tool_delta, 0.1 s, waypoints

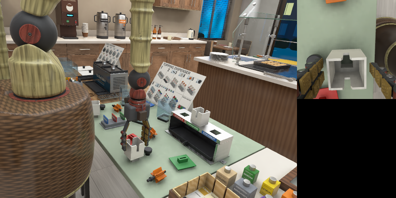R -18 498 768, 0 100 0, -82 0 -57, 86. Base. Camera 1337, 3 36 93, 100 -8 0

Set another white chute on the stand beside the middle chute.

R500500499500499498468 B500500500
